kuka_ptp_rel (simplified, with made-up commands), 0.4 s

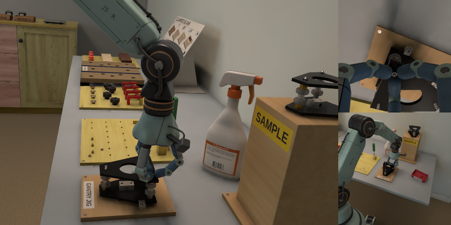R joints 28 27 92 7 51 167, 453 -243 67, 0 0 -100, -95 32 0, 9, tips 0 -13 132, 11 7 133, -11 6 132. Torso joints 156. Base. Camera 204 -803 440, 41 84 -34, 91 -40 10

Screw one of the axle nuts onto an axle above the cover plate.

PTP_REL {A1 -0.01, A2 0.04, A3 -0.04, A4 -0.03, A5 0.07, A6 -17.50}
GRIP(10.1)
